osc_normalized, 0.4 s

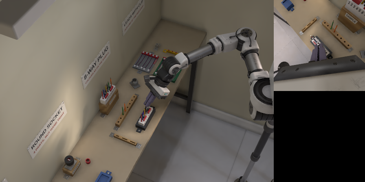R 725 -102 118, 45 38 -81, 65 -76 0, 3. Camera 596 928 1534, 10 -61 -79, -99 -13 -3

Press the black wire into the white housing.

[0.001, -0.002, -0.058, 0.005, 0.005, 0.007, 1.00]
